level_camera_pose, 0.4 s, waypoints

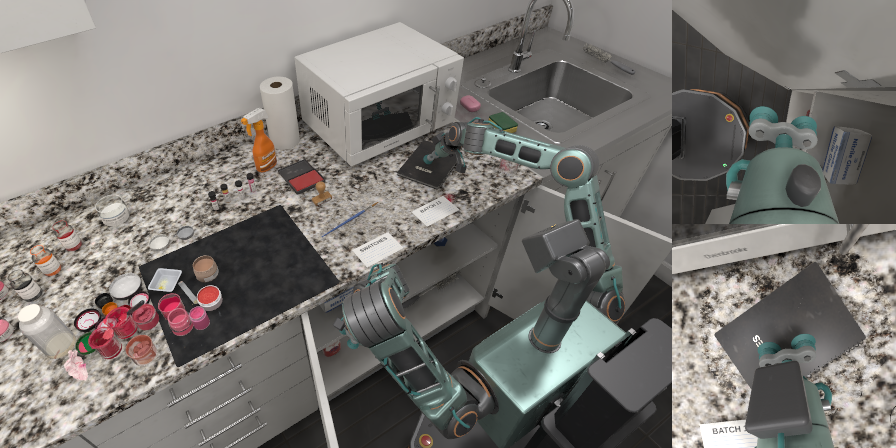R 275 965 1214, -31 81 50, 81 -5 59, 40. L -23 1122 640, -32 94 -10, -46 -7 88, 40. Camera 1921, -4 72 69, 100 5 0
R569741554469581550581495559040 L494781410468594490454493588040

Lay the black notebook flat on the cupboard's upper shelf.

R569745554490599513579500561000
